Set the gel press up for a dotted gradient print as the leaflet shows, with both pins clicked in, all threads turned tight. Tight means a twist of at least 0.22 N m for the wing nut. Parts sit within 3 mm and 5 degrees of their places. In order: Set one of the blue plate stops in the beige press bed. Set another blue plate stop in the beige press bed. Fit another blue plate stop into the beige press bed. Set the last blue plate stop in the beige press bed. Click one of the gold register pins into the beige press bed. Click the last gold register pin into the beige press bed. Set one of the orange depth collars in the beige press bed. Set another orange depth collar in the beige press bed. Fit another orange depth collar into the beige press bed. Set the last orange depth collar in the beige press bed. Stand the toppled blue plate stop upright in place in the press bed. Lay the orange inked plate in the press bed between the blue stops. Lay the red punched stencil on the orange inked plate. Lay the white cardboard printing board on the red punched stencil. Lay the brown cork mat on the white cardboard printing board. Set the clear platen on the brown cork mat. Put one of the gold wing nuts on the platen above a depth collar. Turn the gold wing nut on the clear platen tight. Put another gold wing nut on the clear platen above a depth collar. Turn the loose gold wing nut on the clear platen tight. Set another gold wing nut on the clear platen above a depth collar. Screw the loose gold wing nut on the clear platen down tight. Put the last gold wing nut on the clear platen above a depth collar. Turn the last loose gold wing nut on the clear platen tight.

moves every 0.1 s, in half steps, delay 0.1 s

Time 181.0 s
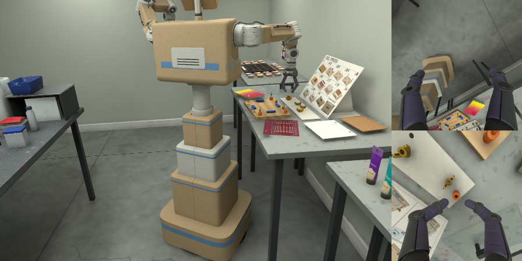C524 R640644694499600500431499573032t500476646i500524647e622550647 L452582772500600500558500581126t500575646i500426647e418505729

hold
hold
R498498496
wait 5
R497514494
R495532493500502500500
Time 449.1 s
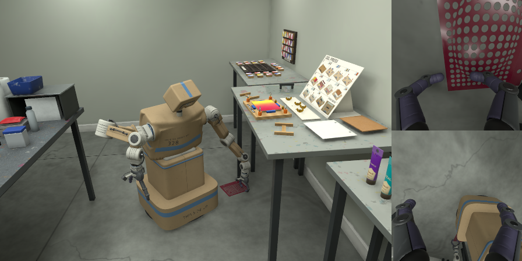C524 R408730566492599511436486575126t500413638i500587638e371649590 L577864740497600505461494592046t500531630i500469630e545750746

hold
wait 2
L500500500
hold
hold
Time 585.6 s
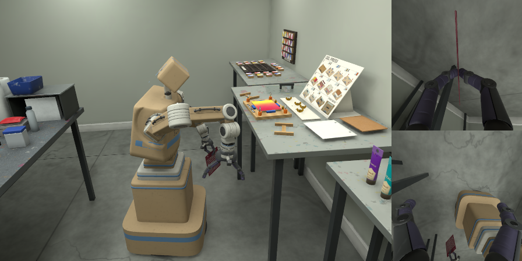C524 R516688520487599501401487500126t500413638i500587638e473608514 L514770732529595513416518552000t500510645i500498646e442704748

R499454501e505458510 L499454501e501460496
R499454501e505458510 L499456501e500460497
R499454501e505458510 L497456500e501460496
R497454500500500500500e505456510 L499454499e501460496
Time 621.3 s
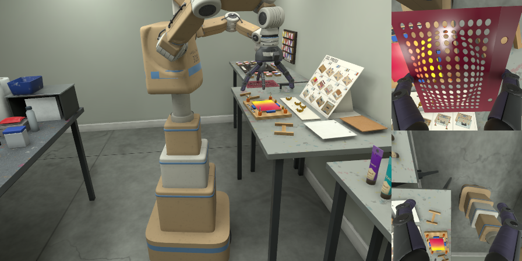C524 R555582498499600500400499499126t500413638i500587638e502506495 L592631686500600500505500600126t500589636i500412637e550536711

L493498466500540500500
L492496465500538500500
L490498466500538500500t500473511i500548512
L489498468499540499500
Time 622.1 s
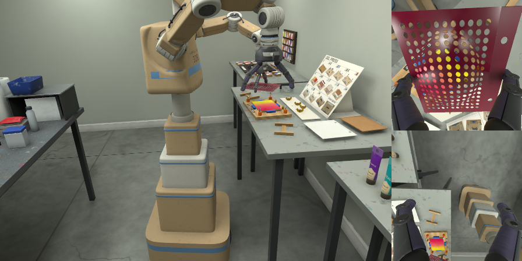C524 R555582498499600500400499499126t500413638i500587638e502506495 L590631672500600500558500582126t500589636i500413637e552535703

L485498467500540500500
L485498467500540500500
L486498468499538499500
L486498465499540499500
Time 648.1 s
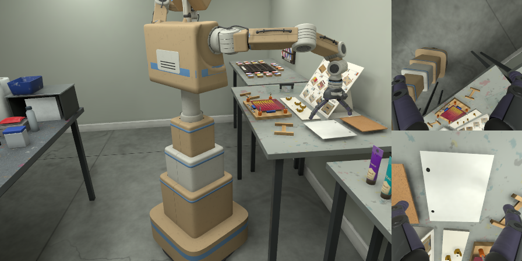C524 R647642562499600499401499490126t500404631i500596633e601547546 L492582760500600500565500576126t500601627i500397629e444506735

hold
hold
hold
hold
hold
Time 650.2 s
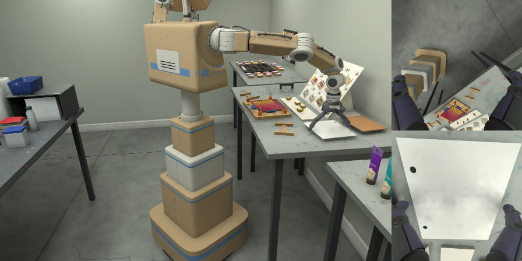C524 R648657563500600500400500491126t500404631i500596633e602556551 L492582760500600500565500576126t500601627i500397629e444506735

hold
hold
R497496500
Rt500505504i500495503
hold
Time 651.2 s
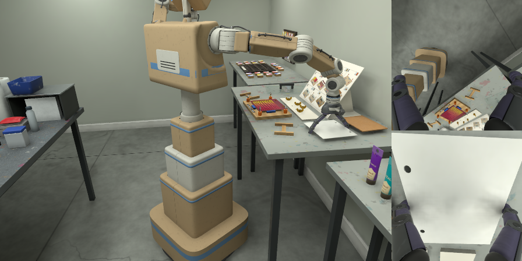C524 R648659563500600500400500490126t500409635i500590636e602558552 L492582760500600500565500576126t500601627i500397629e444506735

Rt500546512i500427508
Rt500546512
Rt500546512i500428507
Rt500548512i500425506
hold
Rt500546512i500428507
Rt500548512i500425506
R496496499
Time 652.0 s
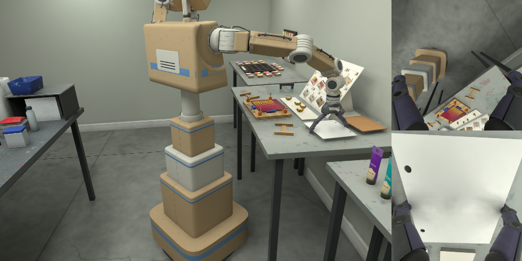C524 R648658563500600500400500490126t500412636i500587637e602558552 L492582761500600500565500576126t500601627i500397629e444506735

R496490499
R497484500
R499482499
Rt500545512i500429508
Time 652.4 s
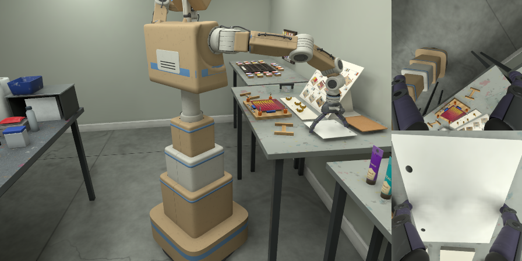C524 R648657563500600500400500490126t500412636i500587637e602557551 L492582760500600500565500576126t500601627i500397629e444506735

R496492499t500546512i500428506
Rt500548512i500425506
hold
hold
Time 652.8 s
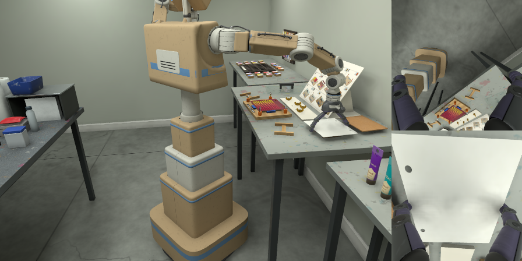C524 R648656563500600500400500490126t500412636i500587637e602556551 L492582760500600500565500576126t500601627i500397629e444506735

hold
Rt500545512i500430508
Rt500546512i500428506
Rt500548512i500425506
hold
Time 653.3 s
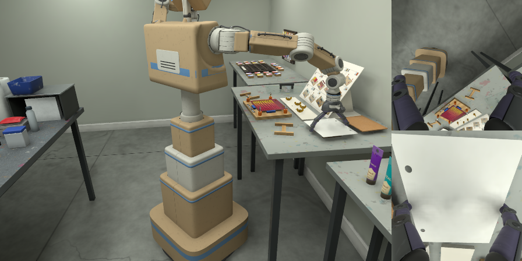C524 R648656563500600500400500490126t500412636i500587637e602556551 L492582760500600500565500576126t500601627i500397629e444506735

hold
Rt500547512i500427506
Rt500545512i500431508
Rt500547512i500428507
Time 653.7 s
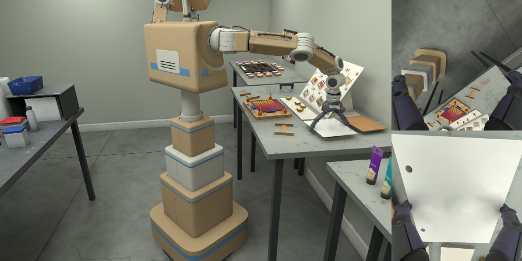C524 R648656563500600500400500490126t500412636i500587637e602556551 L492582760500600500565500576126t500601627i500397629e444506735

Rt500549512i500426506
hold
Ri500425505
Rt500547512i500427507
Rt500544512i500431508
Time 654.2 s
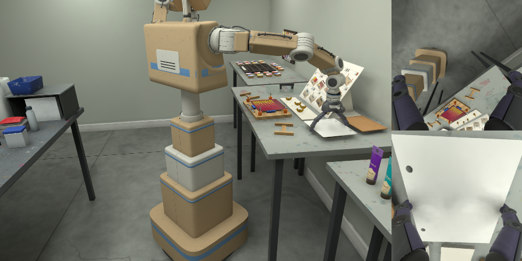C524 R648656563500600500400500490126t500412636i500587637e602556551 L492582760500600500565500576126t500601627i500397629e444506735

Rt500546512i500429507
Rt500549512i500426506
hold
hold
hold
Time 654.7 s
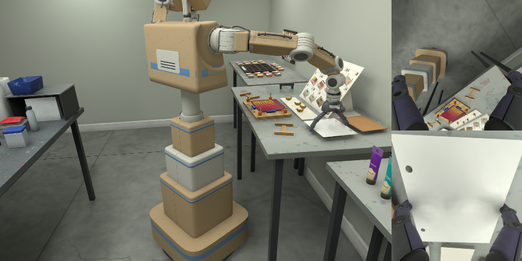C524 R648656563500600500400500490126t500412636i500587637e602556551 L492582760500600500565500576126t500601627i500397629e444506735

R497486500t500543512i500433509
R497476500t500544512i500431508
R497460500t500548512i500426506
R497446500
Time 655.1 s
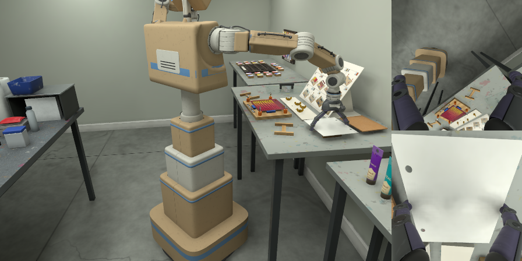C524 R648654563500600500400500490126t500412636i500587637e602555550 L492582760500600500565500576126t500601627i500397629e444506735

R496432502
R493420505
R480420522497500500500t500544512i500432508
R465430541
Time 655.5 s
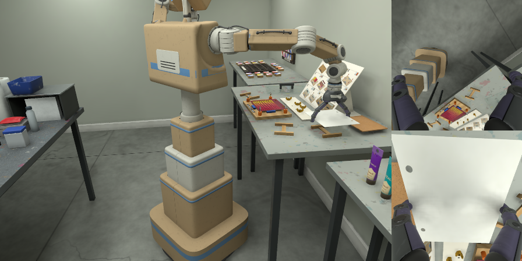C524 R648641563500600501400500490126t500412636i500587637e601547545 L492582760500600500565500576126t500601627i500397629e444506735

R450456563t500548512i500426506
R442482572
R439496577
R437498578t500547512i500428507
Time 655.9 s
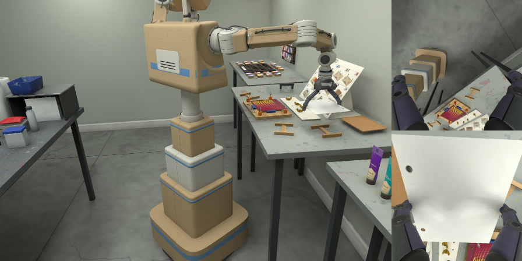C524 R639632575501600499400501491126t500412636i500587637e600542543 L492582760500600500565500576126t500601626i500397629e444506735

R437498580t500544512i500432508
R437498580e510488542
R437498578t500548512i500427506
R437496580t500549512i500425506
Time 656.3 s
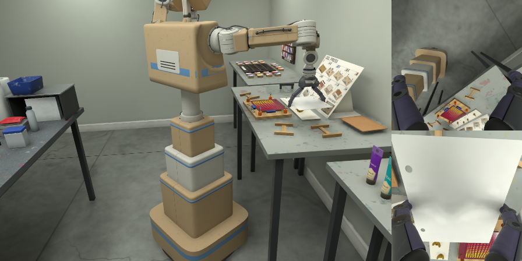C524 R627632591501600499400501491126t500411636i500587637e602542549 L492582760500600500565500576126t500601627i500397629e444506735

R437498578
R439498577501500501500t500547512i500428507
R439498577t500543512i500433509e503488571
R439496577e497482579
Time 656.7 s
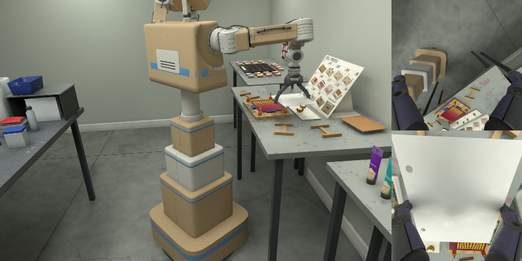C524 R614632607501600499400500491126t500412636i500587637e603541560 L492582761500600500565500576126t500601627i500397629e444506735

R438496576t500548512i500427506
R438498576t500549512i500426506
R439498577t500548512
R439498577t500546512i500429507
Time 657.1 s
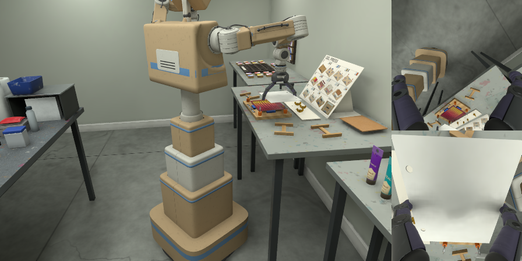C524 R602632624500600499400500491126t500412636i500587637e602539576 L491582761500600500565500576126t500601627i500397629e444506735

R438498576t500542512i500434509
R438500576i500435509e468490585
R443510573501500501500t500548512i500428506e464496584
R451522561502500504500t500549512i500426506e466512569
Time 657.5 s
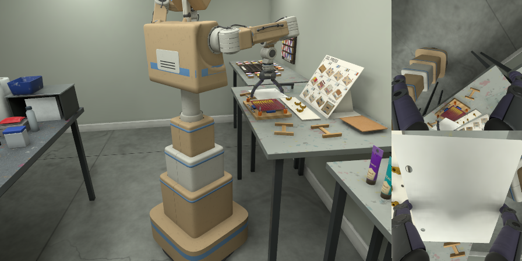C524 R589633640500600499400500491126t500411636i500587637e597540593 L491582761500600500565500576126t500601627i500397629e444506735

R468540538502500507500t500548512i500428506
R484554518502500507500t500545512i500430508
R497548503502500507500t500542512i500435509
R500536497t500541512i500436509
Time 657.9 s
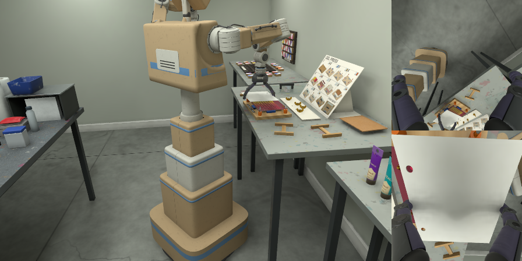C524 R582641650496600499401496491126t500412636i500587637e592545604 L491582761500600500565500576126t500601627i500397629e444506735

R500518497t500547512i500429507
Ri500428507
R498498496i500429507
Rt500545512i500431508
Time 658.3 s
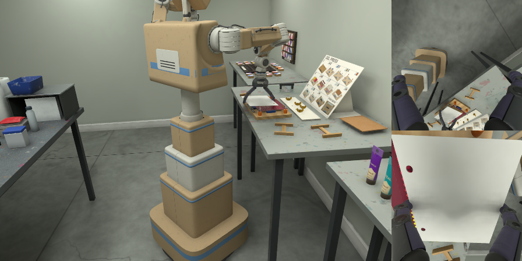C524 R582646650494600499401494491126t500412636i500587637e592548604 L491582761500600500565500576126t500601627i500397629e444506735

Rt500540512i500439510
Ri500438509
Rt500546512i500430507
Rt500547512i500429507
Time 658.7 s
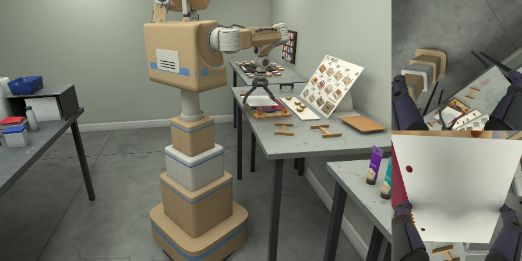C524 R582646650494600499401494491126t500411636i500586637e592548604 L491582761500600500565500576126t500601627i500397629e444506735

Rt500547512i500430507
Rt500544512i500433508
Rt500541512i500437510
Rt500537512i500443511
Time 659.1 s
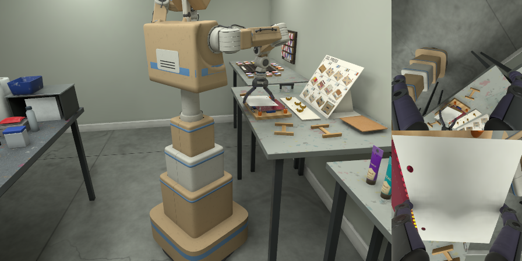C524 R582646650494600499401494491126t500411636i500586637e592548604 L491582761500600500565500576126t500601627i500397629e444506735

Rt500537512
R501498496t500543512i500436509
R500498494t500544512i500434508
R500498494
Rt500542512i500436509
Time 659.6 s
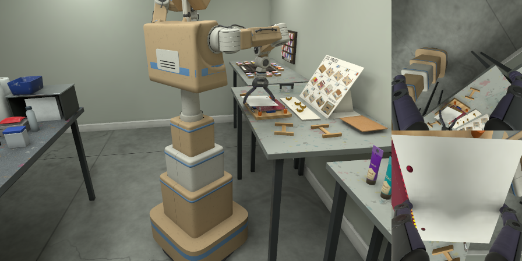C524 R582646650494600499401494491126t500411636i500586637e592548604 L491582761500600500565500576126t500601627i500397629e444506735

Rt500539512i500440510
Rt500536511i500445511
Rt500530511i500455512
Rt500523509i500466511
Rt500516507i500477509
Rt500509504i500488506
Rt500506503i500493504
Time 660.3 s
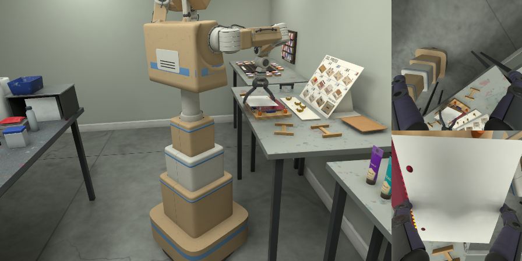C524 R582646650494600499401494491126t500410636i500587637e592548604 L491582761500600500565500576126t500601627i500397629e444506735

Rt500513507i500481509
Rt500526511i500461512
Rt500543513i500435510
Rt500543512i500433509
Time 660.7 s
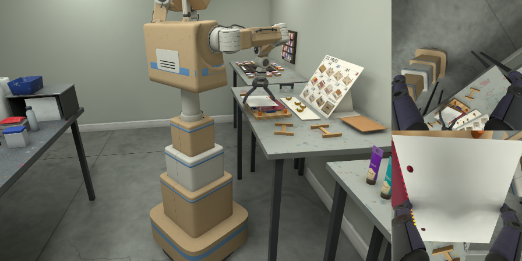C524 R582646650494600499401494491126t500411636i500588637e592548604 L491582761500600500565500576126t500601627i500397629e444506735

Rt500542512i500435509
Rt500540512i500437510
Rt500537511i500440510
Rt500534511i500445512
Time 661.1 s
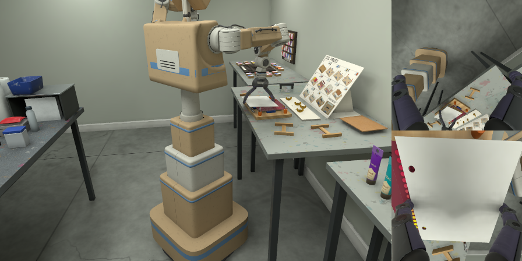C524 R582646650494600499401494491126t500412637i500587637e592548604 L491582761500600500565500576126t500601627i500397629e444506735

Rt500528510i500454512
R503498497t500521508i500465511
R511500497t500514506i500476510
R518502498t500507504i500487507
R525504499500502500500t500506503i500490505
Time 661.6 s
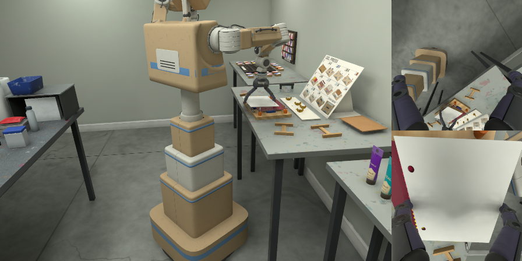C524 R584646650494600499401494491126t500411636i500587637e592548604 L491582761500600500565500576126t500601627i500397629e444506735

R530504500t500513507i500480509
R530504500t500523510i500465512
R530502500t500529511i500456512
R530502500499502499500t500529511i500456512
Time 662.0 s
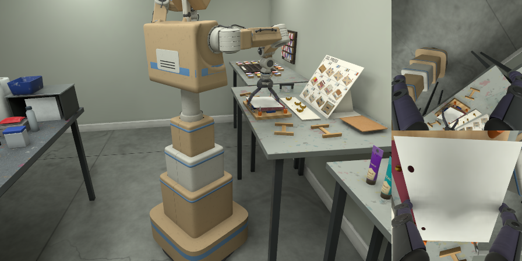C524 R590648650494600499401494492126t500411636i500587638e592549604 L491582761500600500565500576126t500601627i500397629e444506735

R527502500
R524504500i500457512
R520502499501500499500t500526510i500459512
Rt500525510i500461512
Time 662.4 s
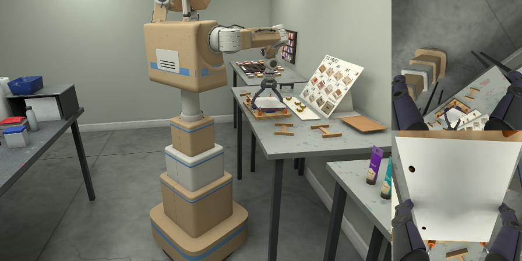C524 R595649651494600498400494493126t500412637i500587638e591550605 L491582761500600500565500576126t500601627i500397629e444506735

Rt500523509i500464511
Rt500521509i500466511
Rt500520509i500469511
R500498497t500519508i500471510
R500502497t500518508
R498508496i500472510
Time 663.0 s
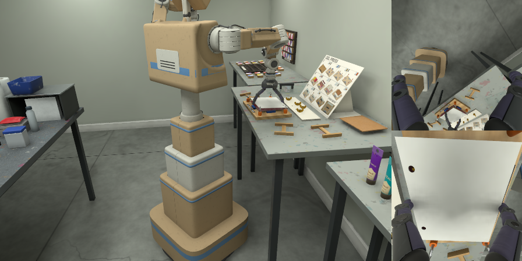C524 R596649651495600499400495492126t500411637i500587638e591551605 L491582761500600500565500576126t500601627i500397629e444506735

R498508496t500522509i500467511
R498508496t500524510i500465511
R500508497i500463511
R500506497t500526511i500460512
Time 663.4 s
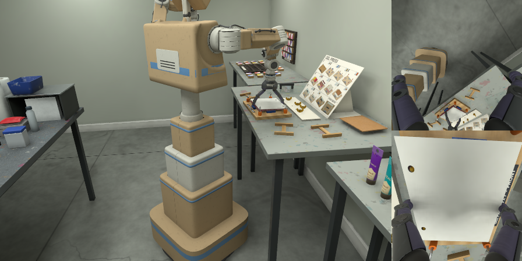C524 R596651651495600499400495492126t500411637i500587638e591552606 L491582761500600500565500576126t500601627i500397629e444506735

R500496497t500527511i500459512
hold
hold
hold
